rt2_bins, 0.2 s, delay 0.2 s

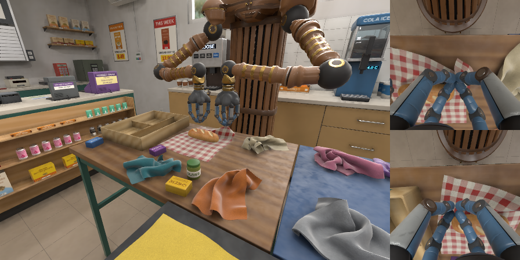R 403 -152 71, 0 0 -100, 73 69 0, 9, tips 0 -15 178, 14 0 179, -1 14 178, -15 0 179. L 403 26 78, 0 0 -100, -71 71 0, 5, tips 0 13 175, 10 0 173, 0 -11 174, -9 1 173. Base. Camera 1256 401 391, -77 -53 -36, -56 83 -2

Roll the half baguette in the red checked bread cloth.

0 127 128 125 128 128 126 222 128 126 128 132 128 128 128 132 128 126 128 128 128 128 128 128 128 128 255 128 128 128 128 128 128 128 128 128 128 128 128 128 128 128
